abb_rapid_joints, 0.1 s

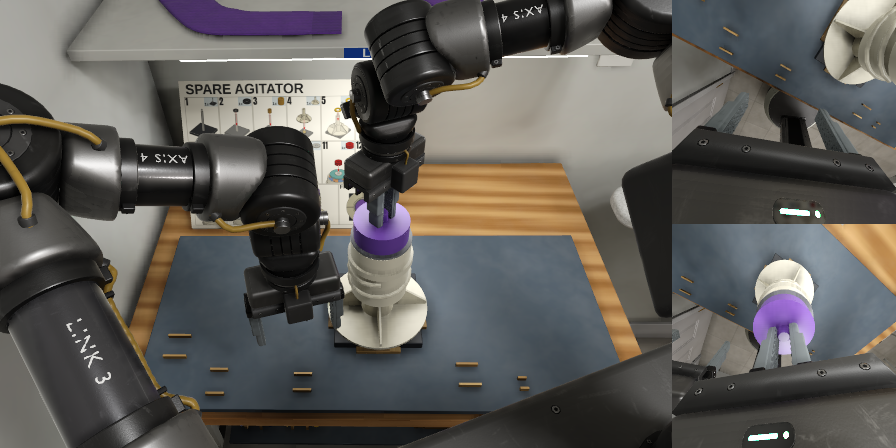R joints 123 -1 -114 88 -66 34 -25, 514 -12 266, 0 0 -100, 41 -91 0, 16. L joints 119 21 -113 126 -65 14 8, 420 150 194, 0 0 -100, -9 -100 0, 94. Torso joints 697. Base. Camera 27 221 814, 65 -22 -73, -34 -94 -2
T_ROB_R: MoveAbsJ [123.5,-1.3,-114.1,88.4,-66.0,34.3,-24.6], vmax, fine, tool0;
T_ROB_R: g_MoveTo 16.3;
T_ROB_L: MoveAbsJ [118.8,21.2,-113.2,126.4,-64.7,14.5,7.6], vmax, fine, tool0;
T_ROB_L: g_MoveTo 93.6;
Set_torso [696.7];
Set_base [0.0,0.0,0.0];

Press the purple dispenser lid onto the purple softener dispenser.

T_ROB_R: MoveAbsJ [123.3,-1.2,-114.2,88.7,-65.9,34.0,-24.5], vmax, fine, tool0;
T_ROB_R: g_MoveTo 28.3;
Set_base [0.1,0.0,0.0];
